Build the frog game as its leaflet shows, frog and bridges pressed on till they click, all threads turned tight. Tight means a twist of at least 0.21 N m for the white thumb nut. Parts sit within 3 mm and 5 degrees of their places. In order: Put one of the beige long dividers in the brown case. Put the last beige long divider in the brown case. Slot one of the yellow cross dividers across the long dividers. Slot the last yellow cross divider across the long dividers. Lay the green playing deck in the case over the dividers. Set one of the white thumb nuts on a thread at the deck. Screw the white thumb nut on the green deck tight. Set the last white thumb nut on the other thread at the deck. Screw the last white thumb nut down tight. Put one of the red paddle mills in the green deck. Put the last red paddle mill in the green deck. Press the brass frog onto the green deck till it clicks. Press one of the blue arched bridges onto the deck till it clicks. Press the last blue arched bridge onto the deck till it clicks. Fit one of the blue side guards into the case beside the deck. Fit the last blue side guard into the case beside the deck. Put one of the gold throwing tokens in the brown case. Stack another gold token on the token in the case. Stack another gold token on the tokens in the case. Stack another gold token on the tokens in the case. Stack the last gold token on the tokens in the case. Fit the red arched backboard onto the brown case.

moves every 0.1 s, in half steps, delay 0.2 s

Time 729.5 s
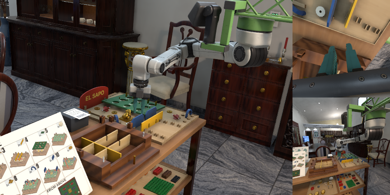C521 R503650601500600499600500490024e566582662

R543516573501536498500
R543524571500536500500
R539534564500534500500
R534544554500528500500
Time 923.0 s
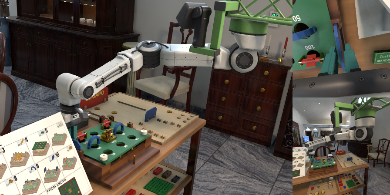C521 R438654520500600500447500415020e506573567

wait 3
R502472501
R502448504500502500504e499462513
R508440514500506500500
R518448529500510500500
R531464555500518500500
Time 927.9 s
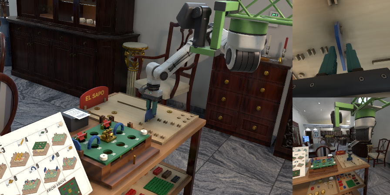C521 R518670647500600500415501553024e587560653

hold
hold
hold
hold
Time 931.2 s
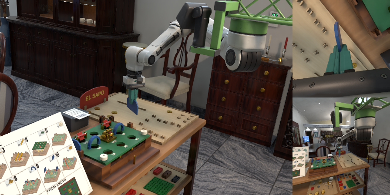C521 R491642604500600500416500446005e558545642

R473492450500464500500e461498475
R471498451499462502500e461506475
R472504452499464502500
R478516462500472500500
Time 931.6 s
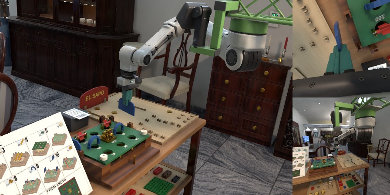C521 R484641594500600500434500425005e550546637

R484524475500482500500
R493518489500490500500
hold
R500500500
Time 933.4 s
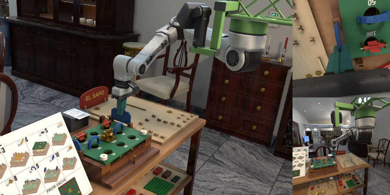C521 R481650588500600500446500416005e543554634

R500510500e498500499
R500510500
R500508500
R500508500
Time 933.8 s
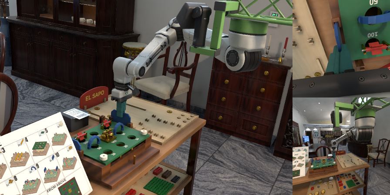C521 R480653588500600500447500415005e542555634

R500504500
hold
hold
R502502501500500500515
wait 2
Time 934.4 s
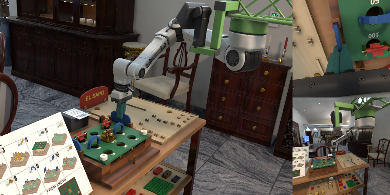C521 R480654588500600500446500416005e542555634

R500500500
hold
hold
hold
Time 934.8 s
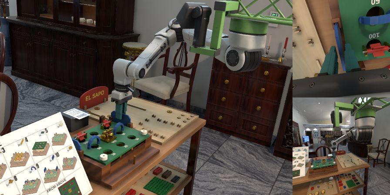C521 R480654588500600500446500416020e542556634

hold
R500474500
R502450501500500500521
R510444510e519458506
R520456525
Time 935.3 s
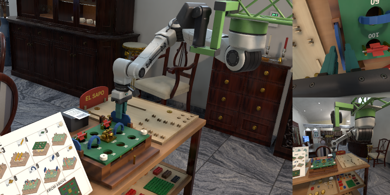C521 R480650588499600500446500416020e543552634

R533476547
R546496565
R553512577e567496541
R555522580e567496536
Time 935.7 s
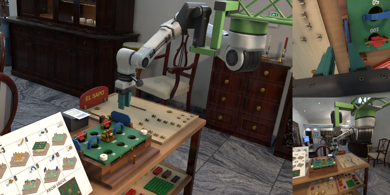C521 R486643595499600500447500416040e553547639

R557528581e566502533
R557528581e567508532
R556528578e569506528
R556530578e565508523
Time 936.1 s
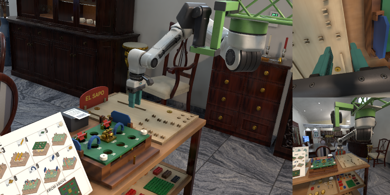C521 R498648612500600500447500415041e568547647

R555528580e564508521
R557528581e563508518
R555530580e563508515
R555530580e558512512
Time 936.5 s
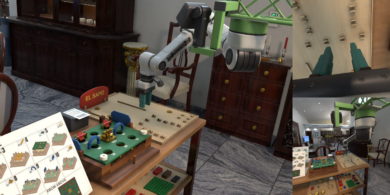C521 R511654629500600500447500415041e582549651

R555528580e559512511
R555528580e553510508
R556528578
R555528580
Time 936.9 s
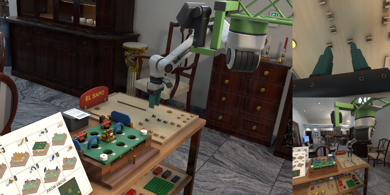C521 R524661647500600500447500415041e595552653

R557528581
R556528578
R550530573e545542503
R544532564e536544502
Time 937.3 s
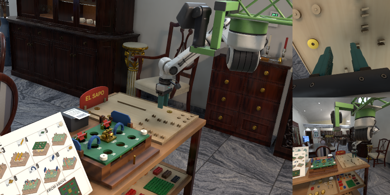C521 R536667664500600500447500415041e605556653

R531532546
R517528526
R508518509
hold
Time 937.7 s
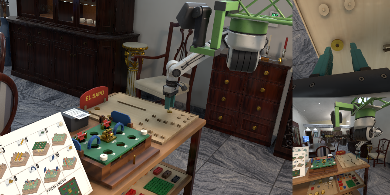C521 R545674675500600500447500415041e610564654

hold
hold
R500508500
R500518500e504528500
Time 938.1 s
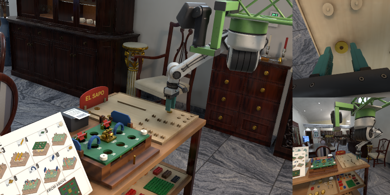C521 R545675676500600500447500416041e611565654

R500518500
R500512500e510530499
R500506500
hold
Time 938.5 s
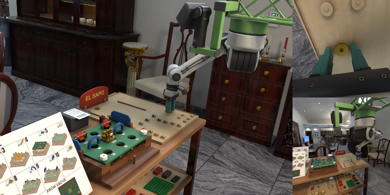C521 R545679676500600500447500415041e612570653

hold
R500500500500498500475
hold
hold
hold
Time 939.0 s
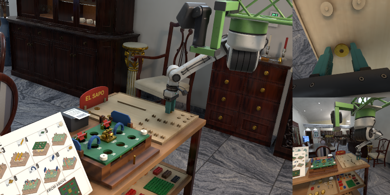C521 R545679676500600500447500415041e612571653

hold
hold
hold
hold
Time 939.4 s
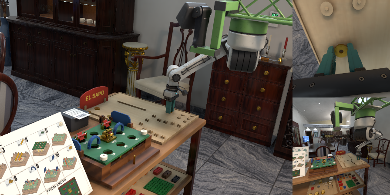C521 R545679676500600500447500415028e612571653

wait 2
R499472495
R496448486
R490438462
R482444434e501454498
R477454415e494460499
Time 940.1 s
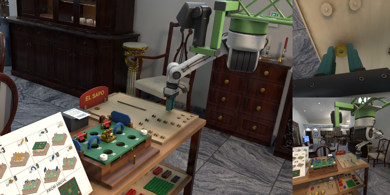C521 R545672674500600501447500415028e614565653

R474464404e487472499
R473474399e481486501
R473480399e476494502
R471484398e470500504
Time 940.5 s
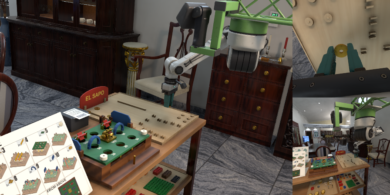C521 R539663655500600501447500415028e612558653

R473486399e461502503
R471486398
R471486398
R471486398
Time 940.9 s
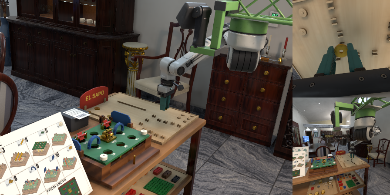C521 R532659634500600501447500415028e604559654

R473486399e436514498
R473486399e427510495
R473486399e419516488
R471486398e413520482
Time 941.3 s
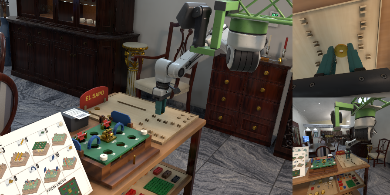C521 R526656612500600501447500415028e590562654

R474486397e412518480
R473484399e408514472
R473488399e404516466
R471488398
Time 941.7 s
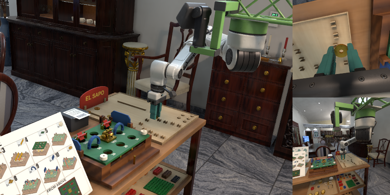C521 R519653590500600500447500415028e570566650

R471490398
R471492398
R471494398e410518437
R471500398e412516429
